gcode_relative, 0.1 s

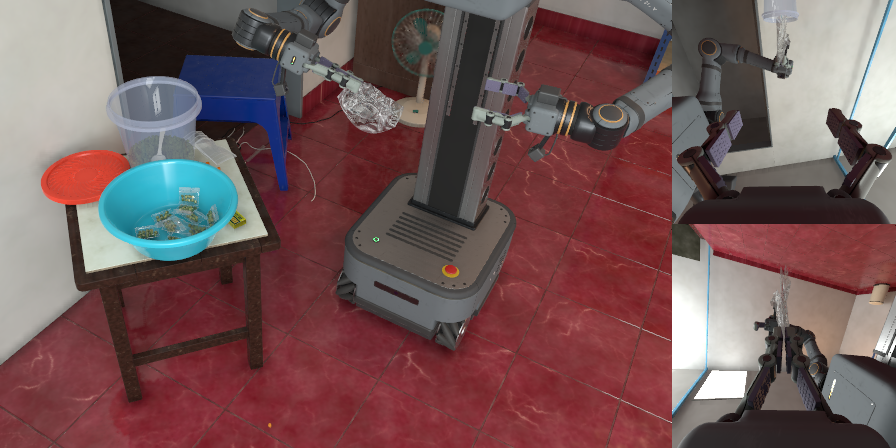R 398 -105 874, -18 94 -30, -96 -23 -16, 2. L 367 145 912, 15 -99 0, 99 15 0, 106. Camera 1461 429 1538, -67 -34 -66, -50 86 6

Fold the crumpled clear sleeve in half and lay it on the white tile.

T1 G91 G1 X1.0 Y-9.5 Z-7.6 A-3.3 B-2.4 C0.7 S4.4
